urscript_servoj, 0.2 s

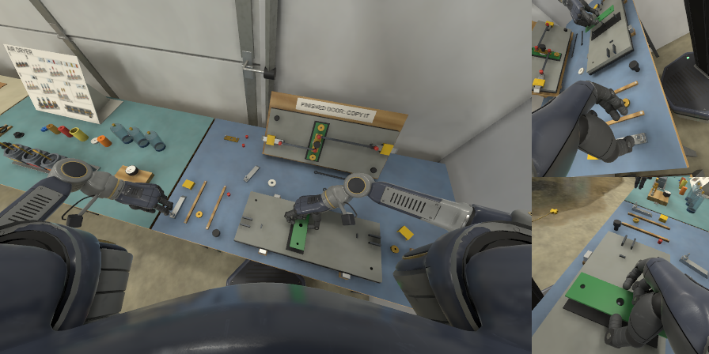R joints 71 67 -124 108 101 -48 -43, 259 -118 74, -38 10 -92, 25 97 1, 26, tips 17 19 107, 16 75 108, 6 45 63, -10 42 56, -22 42 51. L joints 97 73 -107 93 110 -78 -99, 302 360 108, 0 0 -100, 0 100 0, 32, tips 15 -24 124, 24 -70 125, 6 -70 125, -10 -40 66, -22 -39 60. Torso joints 697. Base. Head 0 60. Camera 98 1 692, 50 0 -87, 0 -100 0
servoj([1.2434, 1.1731, -2.1716, 1.8808, 1.7659, -0.8422, -0.7453]) # right
rq_move(187) # right
set_thumb([0.017, 0.019, 0.107]) # right
set_index([0.016, 0.075, 0.108]) # right
set_middle([0.006, 0.045, 0.063]) # right
set_ring([-0.010, 0.042, 0.056]) # right
set_little([-0.022, 0.042, 0.051]) # right
servoj([1.6948, 1.2802, -1.8601, 1.6185, 1.9195, -1.3588, -1.7238]) # left
rq_move(171) # left
set_thumb([0.015, -0.024, 0.124]) # left
set_index([0.024, -0.070, 0.125]) # left
set_middle([0.006, -0.070, 0.125]) # left
set_ring([-0.010, -0.040, 0.066]) # left
set_little([-0.022, -0.039, 0.060]) # left
set_torso([0.697])
set_base([0.000, 0.000, 0.0000])
set_head([0.0008, 1.0488])

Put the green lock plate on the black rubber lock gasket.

servoj([1.2434, 1.1464, -2.1867, 1.8454, 1.7669, -0.8440, -0.7724]) # right
rq_move(227) # right
set_thumb([0.017, 0.028, 0.104]) # right
set_index([0.017, 0.066, 0.105]) # right
set_middle([0.006, 0.044, 0.064]) # right
set_ring([-0.010, 0.042, 0.057]) # right
servoj([1.6958, 1.2803, -1.8604, 1.6193, 1.9194, -1.3587, -1.7242]) # left
rq_move(170) # left
set_thumb([0.015, -0.023, 0.124]) # left
set_head([0.0021, 1.0468])
